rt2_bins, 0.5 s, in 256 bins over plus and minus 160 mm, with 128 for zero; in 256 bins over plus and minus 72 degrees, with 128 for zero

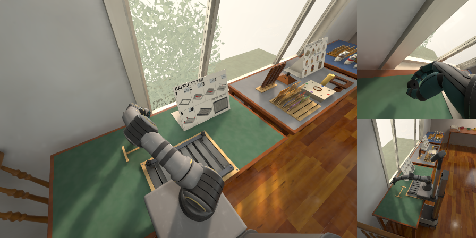R 638 7 40, 0 0 -100, 65 -76 0, 20, tips 13 23 104, 20 56 105, 5 56 105. Base. Camera 7 120 741, 56 -33 -76, -51 -86 0

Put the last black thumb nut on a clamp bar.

0 92 119 211 128 128 141 232 127 123 130 128 130 129 128 130 129 128 128 128
